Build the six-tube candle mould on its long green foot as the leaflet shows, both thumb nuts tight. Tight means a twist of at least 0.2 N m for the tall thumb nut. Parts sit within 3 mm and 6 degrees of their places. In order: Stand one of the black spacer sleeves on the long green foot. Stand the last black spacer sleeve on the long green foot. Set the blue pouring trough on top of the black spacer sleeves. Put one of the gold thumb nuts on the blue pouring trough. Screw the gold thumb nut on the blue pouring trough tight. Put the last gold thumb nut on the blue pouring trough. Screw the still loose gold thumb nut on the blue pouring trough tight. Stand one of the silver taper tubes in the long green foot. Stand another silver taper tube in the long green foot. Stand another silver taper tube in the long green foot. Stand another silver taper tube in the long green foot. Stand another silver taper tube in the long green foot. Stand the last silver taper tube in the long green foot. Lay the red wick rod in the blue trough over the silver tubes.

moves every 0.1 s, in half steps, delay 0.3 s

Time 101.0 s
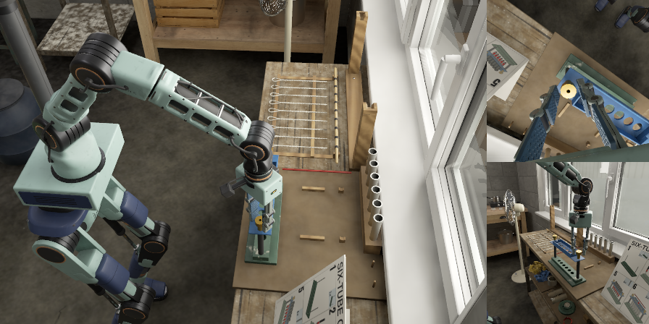C548 R498754428500600500418500558035e421645445

R500500500500392500500
R500500500500392500500
R500500500500392500500
R500500500500418500500
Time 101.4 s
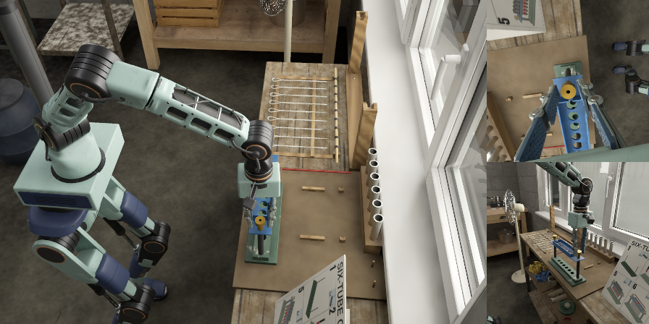C548 R498754428500600500402500480035e419647439

R500502500500460500500
hold
R500500500
hold
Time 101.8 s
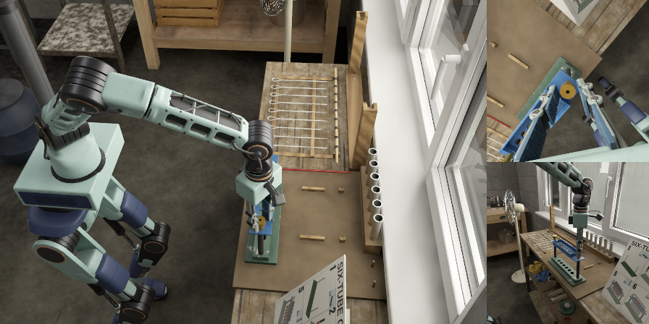C548 R498754428500600500437500423035e417649434

R500500500500500500478
hold
hold
hold
R500500500500526500500
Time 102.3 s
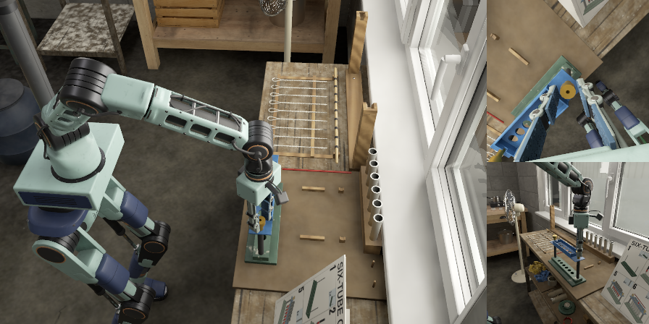C548 R498754428500600500438500422029e417649434

R500500500500568500500
R500500500500598500500
R500500500500608500500
R500500500500608500500
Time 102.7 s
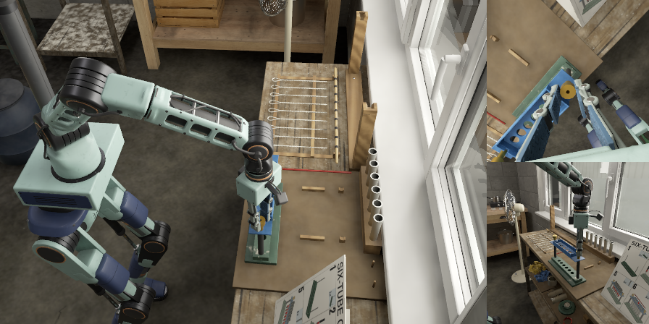C548 R498754428500600500427500432026e418648436

R500500500500608500500
R500500500500606500500
R502500500500608500500
R502500500500608500500
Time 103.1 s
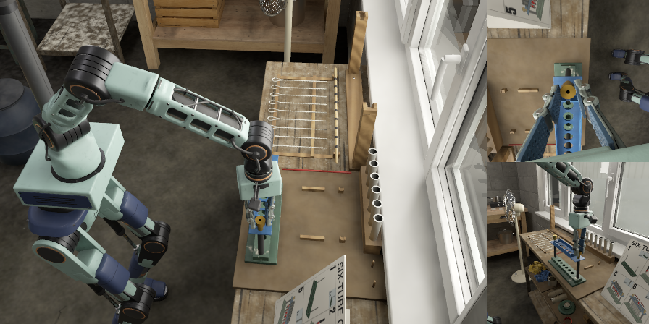C548 R498754428500600500400500506026e420646443

R502500500500608500500
R502500500500608500500
R502500500502606500500
R502500498502608500500
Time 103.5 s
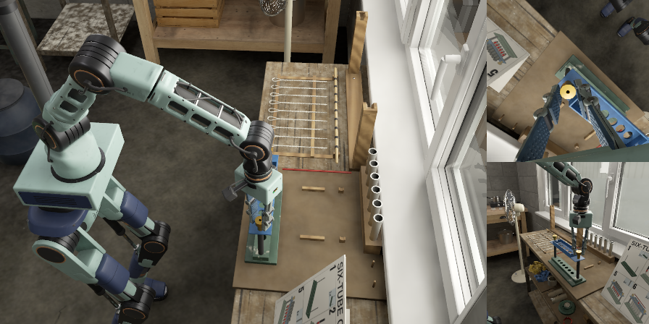C548 R498754428500600500437500578026e422644449

R502500498500610500500
R502500498500608500500
R502500498500608500500
R502500498500606500500e506500518
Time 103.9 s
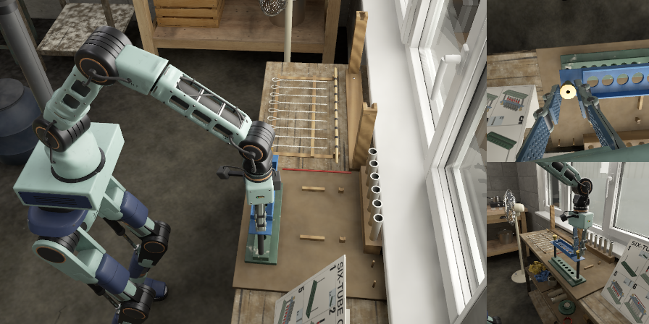C548 R498754428500600500514500599026e424644455

R502500498500608500500
R502500496500610500500
R502500496500606500500
R502500496500608500500
